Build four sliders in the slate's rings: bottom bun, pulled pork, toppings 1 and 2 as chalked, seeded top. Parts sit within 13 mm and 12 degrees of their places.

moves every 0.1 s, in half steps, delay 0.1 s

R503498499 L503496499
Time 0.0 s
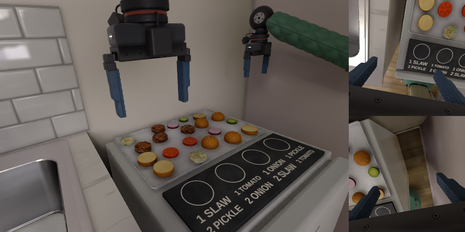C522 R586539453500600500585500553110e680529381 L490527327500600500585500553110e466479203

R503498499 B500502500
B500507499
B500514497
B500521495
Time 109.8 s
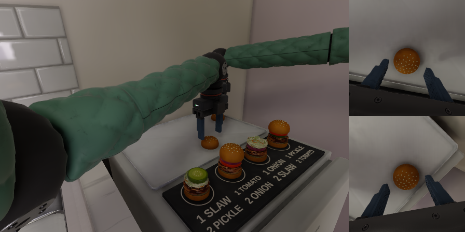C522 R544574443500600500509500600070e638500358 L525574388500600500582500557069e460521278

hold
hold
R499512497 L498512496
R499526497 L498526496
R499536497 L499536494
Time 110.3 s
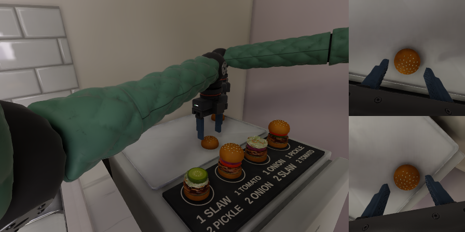C522 R544576443500600500509500600070e637501357 L525576387500600500582500557069e460522278

R499532497 L501532496
R499524497 L501526496
R499514497 L499514497
R501504498 L499504497
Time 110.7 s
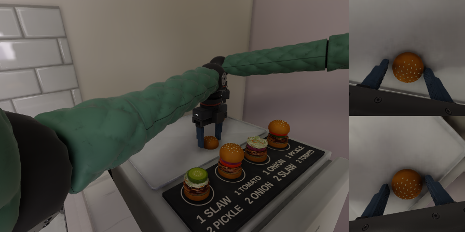C522 R544583443500600500509500600070e635503356 L525583387500600500582500557069e462524277

hold
hold
hold
hold
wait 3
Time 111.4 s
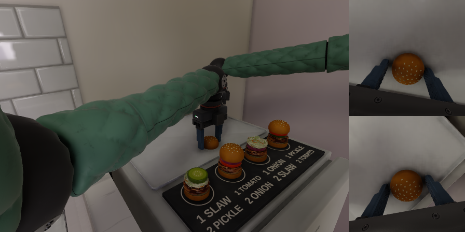C522 R544583443500600500509500600070e635503356 L525583387500600500582500557069e462524277

hold
R499494497500500500482 L499498497500500500484
hold
hold
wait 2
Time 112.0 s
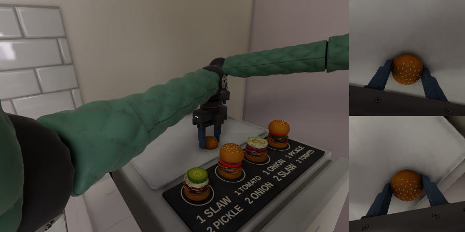C522 R544583443500600500509500600055e635503356 L525583387500600500582500557055e462524277

hold
hold
hold
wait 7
R501474484 L498476492
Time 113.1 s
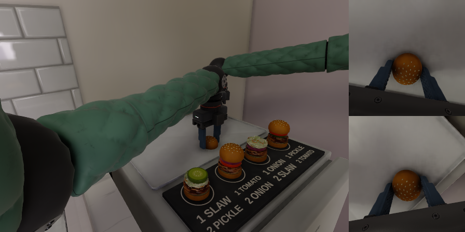C522 R544583443500600500509500600052e635503356 L525583387500600500582500557054e462524277

R504452469 L494454484
R508438442 L489436466
R510438415 L484432445
R515446394 L480432428
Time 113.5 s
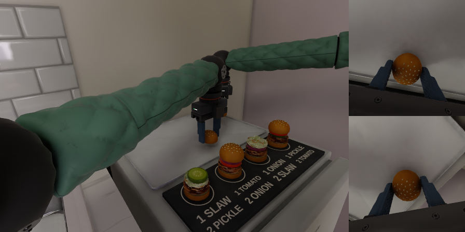C522 R545573433500600500509500600052e646502355 L523573381500600500582500557054e456524273

R515456387 L474438419
R514466385e552506480 L471448412e447500456
R513472383 L470458409e446500451
R515478379 L469466404
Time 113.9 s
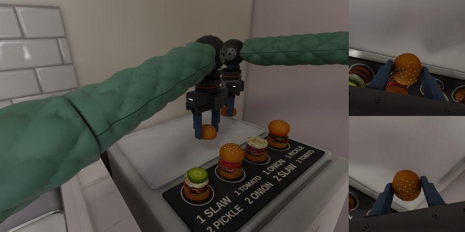C522 R549565409500600501509499600052e661503350 L518562364500600501582500557054e444524262

R515484379 L469472404
R515488379 L468480402
R514490378 L469490404
R514494385 L474506411
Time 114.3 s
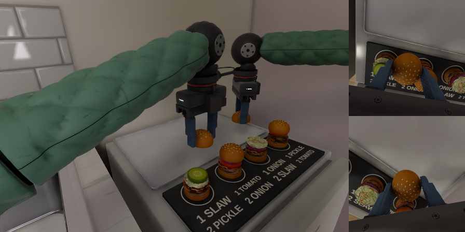C522 R552563386500600501509499600052e672505344 L512558345500600501582500557054e434526248

R513500390 L477520424
R511508410 L483534447
R510516429 L488538468
R504518459 L496532485e497504491
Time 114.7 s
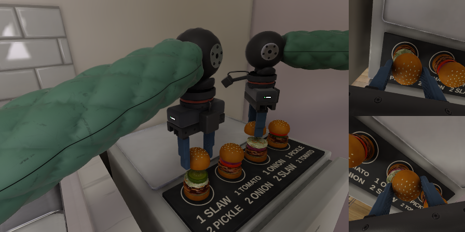C522 R555564367500600500509500600052e678508339 L508564333500600500582500557054e429528237

R501520481 L498522496
R499512494 L498512499
hold
hold
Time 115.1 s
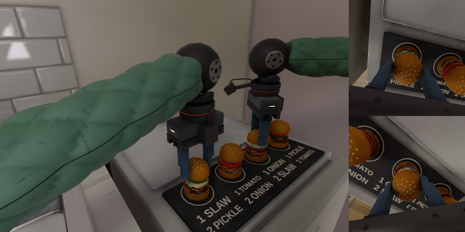C522 R555567365500600500509500600052e678509337 L508567333500600500582500557054e429529236

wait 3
R499498497
hold
hold
R499498497500500500535 L499496497500500500534
hold
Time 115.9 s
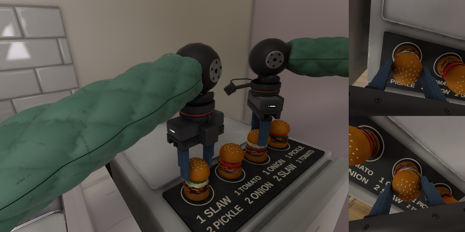C522 R555567365500600500509500600052e678509337 L508567333500600500582500557054e429529236

hold
hold
hold
hold
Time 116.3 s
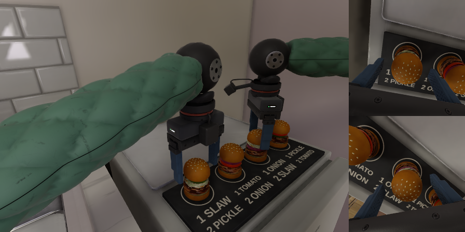C522 R555568365500600500509500600087e678509337 L508567333500600500582500557088e429529236

R498488499 L498488496
R500472500 L498468496
R499450504 L492444490
R499430509 L485424483e466460518
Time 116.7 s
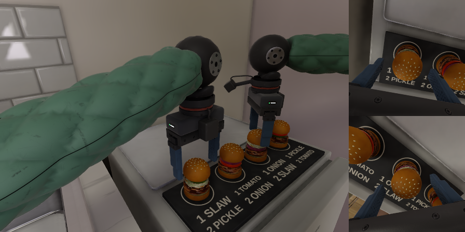C522 R555563365500600500509500600087e678508338 L508561332500600500582500557088e428527237

R498418513 L476412471e440432520
R498410520 L467406463e421410519
R498416523 L466416457e424412508
R498422523 L465424456e430414500
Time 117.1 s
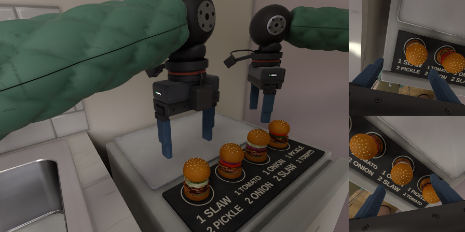C522 R555546369500600500509500600087e678502343 L502544326500600500582500557088e414512239

R500432522 L466438457e446436490
R500450514 L475460463e466466482
R500468510 L484478474
L492490487
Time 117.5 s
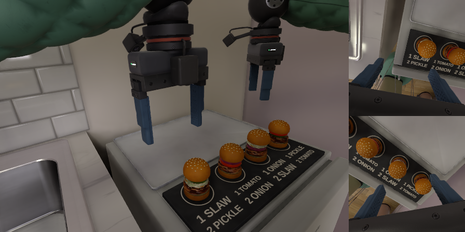C522 R555536373500600500509500600087e677498346 L497535319500600500582500557088e406503235

R500496500
hold
hold
hold
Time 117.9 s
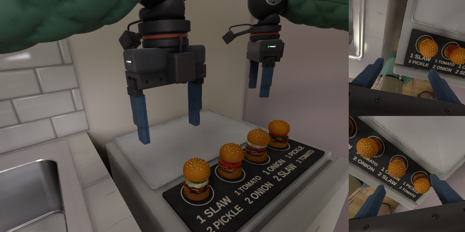C522 R555535374500600500509500600087e677498346 L496535319500600500582500557088e405503235

hold
L501498496
hold
hold
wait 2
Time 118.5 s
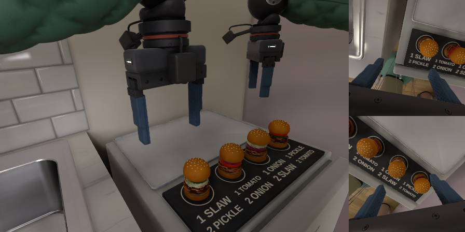C522 R555535374500600500509500600087e677498346 L497535319500600500582500557088e405503235

hold
hold
hold
hold
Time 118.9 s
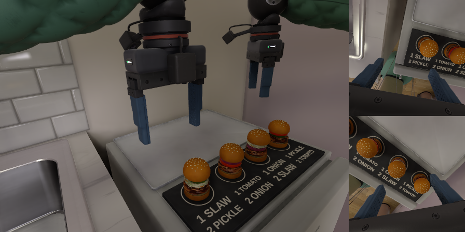C522 R555535374500600500509500600087e677498346 L497535319500600500582500557088e405503235

hold
hold
hold
hold
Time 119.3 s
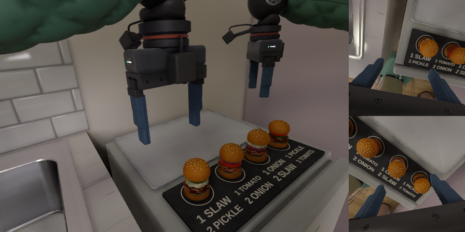C522 R555535374500600500509500600087e677498346 L497535319500600500582500557088e405503235

done
